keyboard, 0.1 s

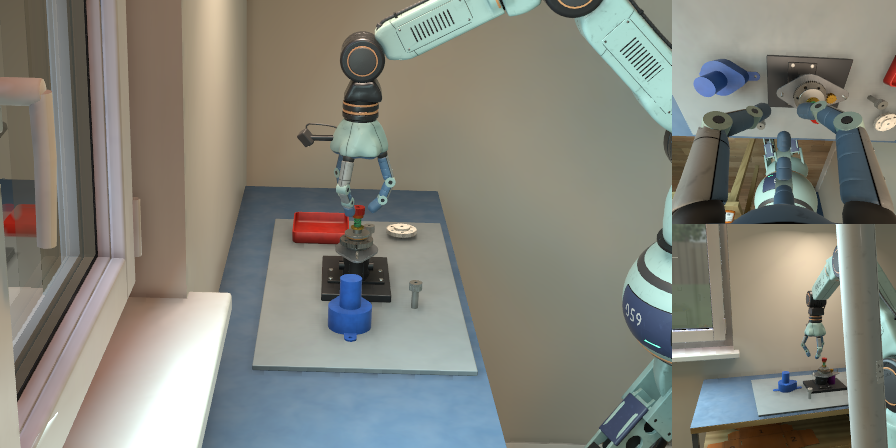R 53 608 1793, 0 100 0, 46 0 89, 36, tips 0 -26 147, 22 13 146, -23 13 146. Base. Camera 781, 1 34 94, 100 -3 0

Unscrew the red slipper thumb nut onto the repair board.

> d1 r3 w10 e12
